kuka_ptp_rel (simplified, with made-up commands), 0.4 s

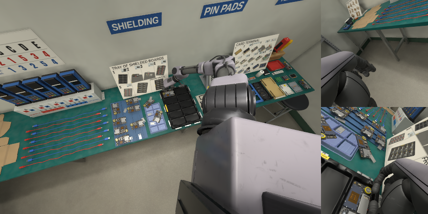R joints -31 60 74 118 -30 -76, 247 -601 40, 0 0 -100, 93 36 0, 4, tips 15 33 109, 22 60 110, 5 44 74, -11 40 66, -27 37 60. L joints -43 43 134 9 -52 37, 299 360 194, 0 0 -100, -100 0 0, 96, tips 15 12 123, 26 -105 124, 5 -106 125, -16 -106 122, -40 -102 103. Torso joints 614. Base. Head -76 66. Camera 174 -58 900, 10 -40 -91, -97 -24 0

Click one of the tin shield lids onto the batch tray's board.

R: PTP_REL {A1 3.80, A2 -3.43, A3 -3.62, A4 -3.32, A5 -2.53, A6 -1.09}
R: GRIP(0.8)
R: SET_thumb({thumb_x 1.1, thumb_y 3.8, thumb_z -1.8})
R: SET_index({index_x -0.2, index_y -3.3, index_z -2.0})
R: SET_ring({ring_x 0.1, ring_y 0.0, ring_z -1.1})
R: SET_little({little_x 0.3, little_y 0.1, little_z -1.1})
L: PTP_REL {A1 -0.03, A2 0.11, A3 -0.01, A4 -0.01, A5 0.04, A6 0.11}
